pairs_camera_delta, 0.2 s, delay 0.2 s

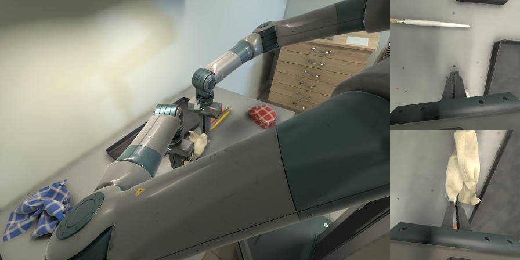R 46 14 843, 5 74 67, -88 -29 38, 9. L -63 155 698, 5 74 67, -90 -26 35, 3. Base. Camera 1378, -5 -74 -67

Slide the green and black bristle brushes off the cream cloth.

R: position x=+6 y=-11 z=+3 rotation rx=+0.0 ry=+0.3 rz=+0.4 grip=-9 | L: position x=+0 y=+0 z=+0 grip=-2 | base forward=+0 left=+0 turn_left=+0.0
